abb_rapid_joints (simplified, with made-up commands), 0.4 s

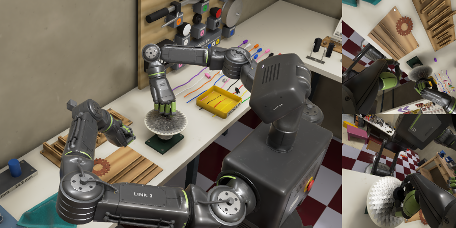R joints 95 22 -96 57 129 -107 -115, 494 -135 137, 0 -1 -100, -90 43 0, 20, tips 16 22 106, 17 71 107, 6 43 69, -10 40 62, -21 40 56. L joints 110 47 -107 98 139 -62 130, 467 67 224, -3 -98 -20, 11 -21 97, 0, tips 32 -78 94, 29 -110 121, 5 -40 64, -10 -37 59, -22 -38 55. Torso joints 371. Base. Camera -211 768 1067, 47 -62 -63, -77 -64 5
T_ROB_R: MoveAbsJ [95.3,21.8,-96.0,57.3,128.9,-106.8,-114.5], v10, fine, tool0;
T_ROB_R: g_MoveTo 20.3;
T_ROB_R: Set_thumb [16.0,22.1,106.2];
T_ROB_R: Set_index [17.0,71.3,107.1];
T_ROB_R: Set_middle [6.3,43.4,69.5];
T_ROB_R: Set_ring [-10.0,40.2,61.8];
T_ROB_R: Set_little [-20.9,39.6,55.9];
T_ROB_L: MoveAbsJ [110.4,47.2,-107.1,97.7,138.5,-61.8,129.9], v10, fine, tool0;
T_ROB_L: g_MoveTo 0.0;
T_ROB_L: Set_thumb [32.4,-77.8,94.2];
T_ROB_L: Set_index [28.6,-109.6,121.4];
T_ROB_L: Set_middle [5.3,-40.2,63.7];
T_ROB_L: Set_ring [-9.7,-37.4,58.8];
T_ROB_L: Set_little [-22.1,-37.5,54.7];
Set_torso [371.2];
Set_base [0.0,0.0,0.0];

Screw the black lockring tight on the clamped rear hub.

T_ROB_R: MoveAbsJ [96.7,37.6,-96.4,76.9,131.0,-78.2,-74.8], v200, fine, tool0;
T_ROB_R: g_MoveTo 5.1;
T_ROB_R: Set_thumb [17.1,31.8,102.9];
T_ROB_R: Set_index [18.7,59.7,103.1];
T_ROB_R: Set_middle [6.3,43.5,64.5];
T_ROB_R: Set_ring [-9.9,41.2,57.3];
T_ROB_R: Set_little [-20.9,40.0,52.5];
T_ROB_L: MoveAbsJ [110.4,47.2,-107.1,97.7,138.5,-61.7,129.9], v10, fine, tool0;
T_ROB_L: Set_thumb [32.3,-77.7,94.2];
T_ROB_L: Set_index [28.5,-109.5,121.6];
T_ROB_L: Set_middle [5.4,-40.1,64.4];
T_ROB_L: Set_ring [-9.5,-37.7,59.2];
T_ROB_L: Set_little [-21.6,-37.0,55.2];
